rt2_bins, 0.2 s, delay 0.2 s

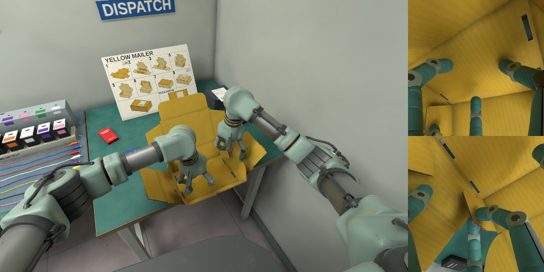R 570 -266 869, 15 2 -99, 82 56 13, 42, tips 0 -72 147, 7 3 142, -7 0 142. L 498 -138 828, 13 -24 -96, -9 96 -26, 71, tips 0 43 146, 38 -22 147, -38 -22 147. Base. Head -18 44. Camera 103 -27 1430, 69 -22 -69, -31 -95 0

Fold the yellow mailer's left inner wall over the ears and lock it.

0 129 129 126 128 128 128 207 128 128 128 128 128 128 128 128 128 128 128 128 128 128 128 117 128 128 128 128 128 128 128 128 128 128 128 128 128 128
